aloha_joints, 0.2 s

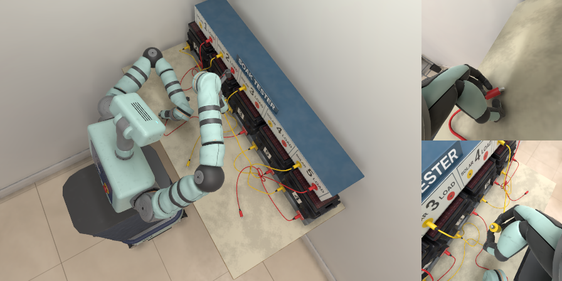R joints 156 48 -94 82 -99 118 -55, 522 -16 345, 34 55 -77, 4 -82 -57, 0, tips 14 34 89, 17 42 91, 6 39 50. L joints 103 57 -86 128 -115 131 15, 355 195 1, 11 15 -98, 82 -57 0, 12, tips 14 -22 90, 14 -57 92, 5 -36 62. Torso joints 110. Base. Camera 207 -456 1265, 20 32 -93, 87 -49 2
[1.794, 1.002, -1.506, 2.240, -2.005, 2.288, 0.260, 0.15, 0.014, -0.022, 0.090, 0.014, -0.057, 0.092, 0.005, -0.036, 0.062, 2.728, 0.836, -1.638, 1.437, -1.731, 2.062, -0.962, 0.00, 0.014, 0.034, 0.089, 0.017, 0.042, 0.091, 0.006, 0.039, 0.050, 0.110, 0.000, 0.000, 0.000]

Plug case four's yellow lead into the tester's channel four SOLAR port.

[1.794, 1.002, -1.506, 2.240, -2.005, 2.288, 0.261, 0.15, 0.013, -0.021, 0.090, 0.014, -0.057, 0.092, 0.005, -0.036, 0.062, 2.736, 0.849, -1.645, 1.474, -1.737, 2.077, -0.904, 0.00, 0.014, 0.033, 0.089, 0.017, 0.044, 0.091, 0.006, 0.037, 0.055, 0.110, 0.000, 0.000, 0.000]
